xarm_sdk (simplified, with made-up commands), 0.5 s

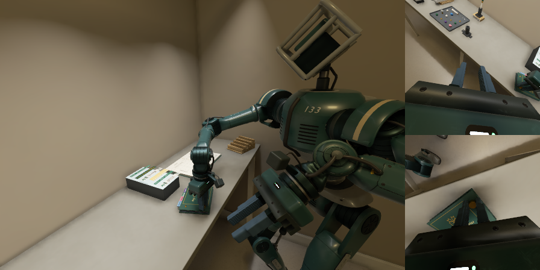R 468 -45 33, 0 0 -100, 76 65 0, 17. L 483 272 232, 79 -16 -60, -19 -98 1, 30. Base. Camera 610 525 510, -24 -92 -31, -96 27 -5
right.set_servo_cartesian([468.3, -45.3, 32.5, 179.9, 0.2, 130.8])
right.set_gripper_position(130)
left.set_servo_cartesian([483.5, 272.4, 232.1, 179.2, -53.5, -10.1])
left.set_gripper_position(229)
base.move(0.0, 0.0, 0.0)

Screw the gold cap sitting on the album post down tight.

right.set_servo_cartesian([467.8, -46.5, 28.5, 180.1, 0.3, 87.0])
right.set_gripper_position(0)
left.set_servo_cartesian([483.8, 272.2, 232.1, 179.2, -53.4, -10.2])
base.move(0.0, 0.1, 0.0)
